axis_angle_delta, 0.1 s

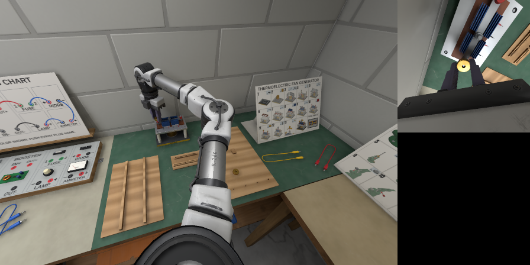R 859 107 139, 0 0 -100, -68 -73 0, 25. Base. Camera 251 -13 589, 72 -11 -69, -15 -99 0

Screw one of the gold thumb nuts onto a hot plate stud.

position: 0.0 -0.1 -0.1; rotation: -0.01 0.00 -1.00 27.5; gripper: 2.1
